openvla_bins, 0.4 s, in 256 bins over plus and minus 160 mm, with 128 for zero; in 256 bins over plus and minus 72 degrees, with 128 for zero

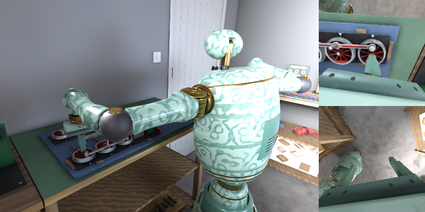R 618 -71 1346, -1 93 36, 88 -16 45, 98. L -318 172 818, -1 94 34, -83 18 -53, 0. Base. Camera 508, 1 -94 -33

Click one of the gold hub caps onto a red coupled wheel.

128 128 128 128 128 128 226 128 131 129 128 128 128 0 128 128 128
